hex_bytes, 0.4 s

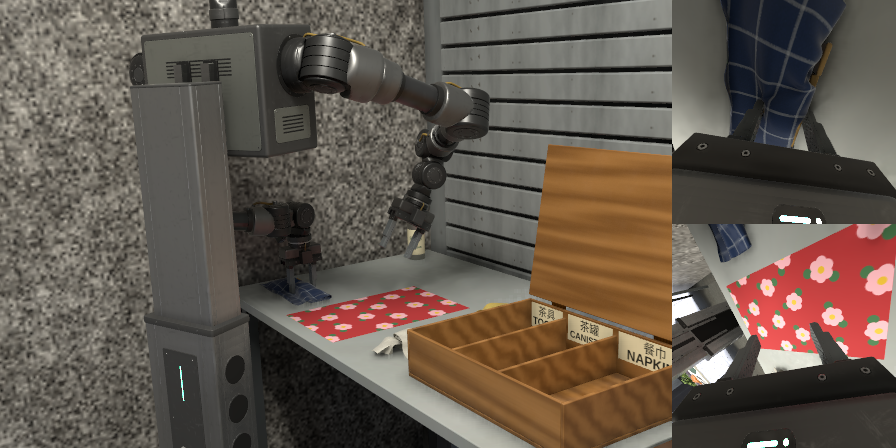R 129 489 1968, -46 87 -20, 79 50 35, 70. L -129 624 2119, 0 100 0, 88 0 48, 53. Base. Camera 639, -1 21 98, 100 6 0

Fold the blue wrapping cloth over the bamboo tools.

8008008008008008005D680280B7EE8137F58063BC800800800
